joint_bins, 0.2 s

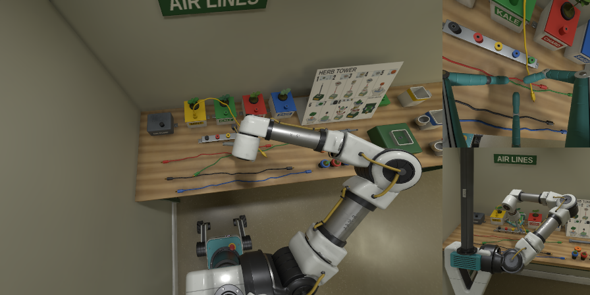R joints 148 41 -116 114 -89 80 -12, 609 -155 102, 41 -16 -90, -17 -98 10, 32, tips 0 -23 168, 20 11 167, -20 11 167. Torso joints 130. Base. Camera 316 -12 846, 36 -4 -93, -12 -99 0

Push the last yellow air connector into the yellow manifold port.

123 147 119 119 142 137 110 46 128 128 128 128 128 128 128 128 128 129 128 128 128
